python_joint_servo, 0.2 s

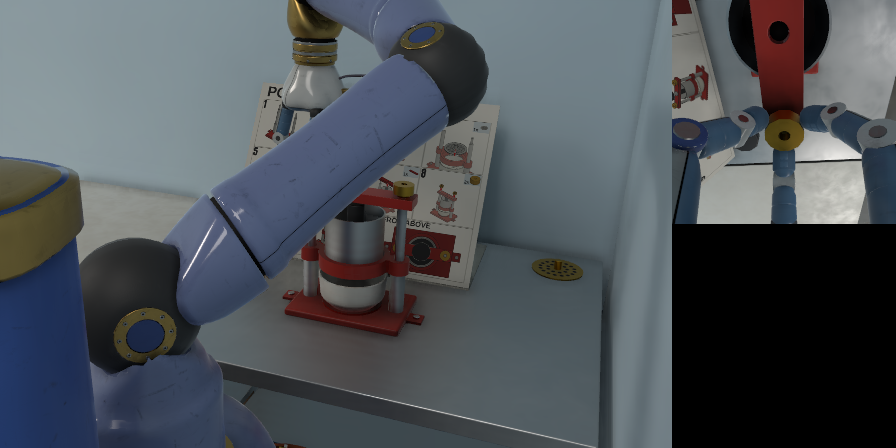R joints -121 -61 -80 90 -60 98 -99, 516 -66 206, 0 0 -100, -72 70 0, 27, tips 0 -21 146, 19 11 146, -18 11 147. Torso joints 542. Base. Camera -443 -235 510, 92 13 -37, 15 -99 3
arm.servo_j([-2.116, -1.057, -1.401, 1.576, -1.049, 1.715, -1.736])
arm.gripper.move(0.027)
arm.move_thumb(0.000, -0.021, 0.146)
arm.move_index(0.019, 0.011, 0.146)
arm.move_middle(-0.018, 0.011, 0.147)
torso.move(0.542)
base.move(0.000, 0.000, 0.000)

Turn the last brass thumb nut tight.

arm.servo_j([-2.110, -1.019, -1.438, 1.577, -1.014, 1.681, -1.517])
arm.gripper.move(0.010)
arm.move_thumb(0.000, -0.018, 0.146)
arm.move_index(0.016, 0.009, 0.146)
arm.move_middle(-0.015, 0.008, 0.147)
